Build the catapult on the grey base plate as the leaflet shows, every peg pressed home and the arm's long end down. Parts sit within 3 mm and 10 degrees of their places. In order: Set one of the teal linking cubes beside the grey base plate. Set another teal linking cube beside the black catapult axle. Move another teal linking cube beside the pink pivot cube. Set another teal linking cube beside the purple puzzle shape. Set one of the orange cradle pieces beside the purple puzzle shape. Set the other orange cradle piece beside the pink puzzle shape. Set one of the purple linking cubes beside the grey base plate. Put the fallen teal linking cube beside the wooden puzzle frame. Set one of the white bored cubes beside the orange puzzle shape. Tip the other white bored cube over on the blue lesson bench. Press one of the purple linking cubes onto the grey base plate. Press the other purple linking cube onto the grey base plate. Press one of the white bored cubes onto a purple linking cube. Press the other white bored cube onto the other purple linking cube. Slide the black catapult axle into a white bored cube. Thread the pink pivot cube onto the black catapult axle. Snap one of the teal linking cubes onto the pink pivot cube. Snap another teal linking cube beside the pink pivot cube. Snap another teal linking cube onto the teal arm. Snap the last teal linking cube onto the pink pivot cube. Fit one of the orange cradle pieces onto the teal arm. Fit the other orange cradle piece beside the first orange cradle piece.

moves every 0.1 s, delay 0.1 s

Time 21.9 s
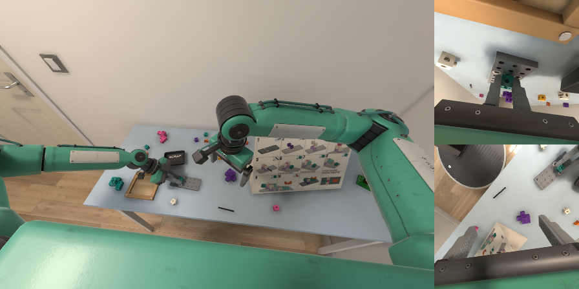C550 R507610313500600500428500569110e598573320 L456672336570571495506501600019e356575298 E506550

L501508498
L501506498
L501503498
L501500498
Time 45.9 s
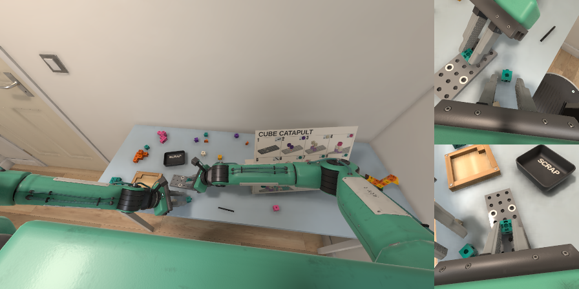C550 R465672335433571524532498595019e591610308 L464668311565572525535501406032e350579286 E506550

R501502499499503502500
R501503499
R501504499
R501506499
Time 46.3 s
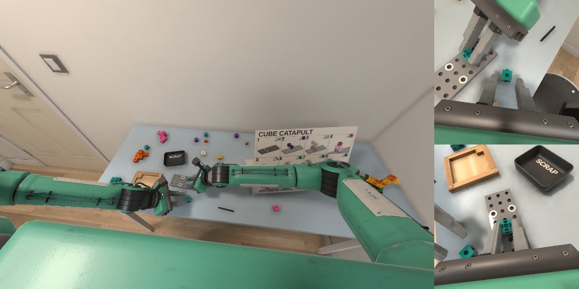C550 R465672335433570525534499594019e591612307 L464668311565572525535501406032e350579286 E506550

R501507498
hold
hold
R501504499
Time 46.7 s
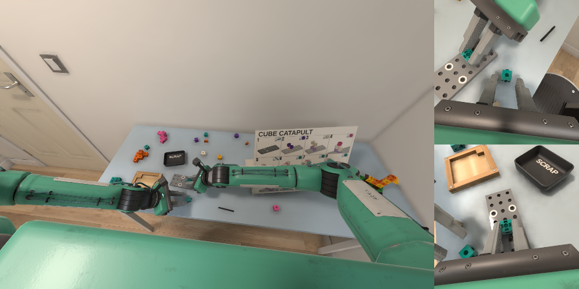C550 R465672335432569525534499594019e592613306 L464668311565572525535501406032e350579286 E506550

R501502499
hold
R502501499
hold
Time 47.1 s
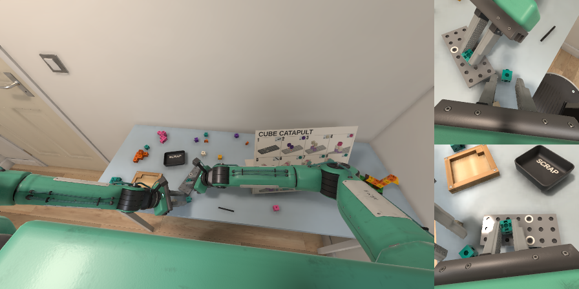C550 R465672335432569525534499594019e592613306 L464668311565572525535501406032e350579286 E506550

hold
R500502498506500498500
R500502498512499496500
R500504497514499494500
R501505498514500494500
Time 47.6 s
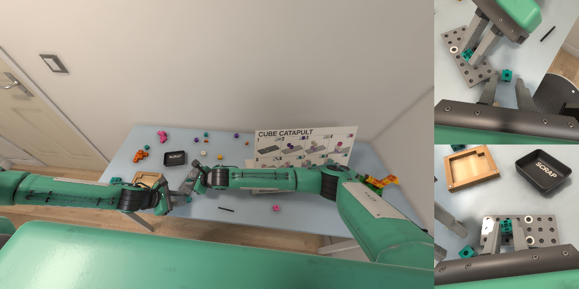C550 R465671335433568530533492594019e591615305 L464668311565572525535501406032e350579286 E506550

R501505498509500496500
R502504499
R502502499
R502499499499500499500e500494505
